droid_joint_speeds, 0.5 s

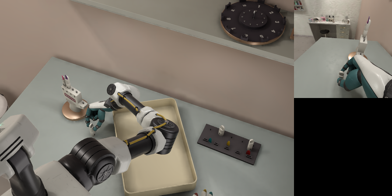R joints -6 57 81 105 -56 -25, 380 -432 884, -9 55 -83, 99 16 0, 10, tips 15 29 124, 15 64 126, 7 43 74, -10 40 66, -21 39 59. Torso joints 446. Base. Camera -495 101 2290, 45 -44 -78, -71 -71 -1

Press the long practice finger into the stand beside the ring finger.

[0.00, 0.00, 0.00, 0.00, 0.00, 0.00, 1.00, 0.001, 0.010, -0.001, 0.002, -0.016, -0.003, 0.000, 0.000, 0.000, 0.000, 0.000, -0.002, 0.000, 0.000, 0.000, 0.000, 0.000, 0.000, 0.000]
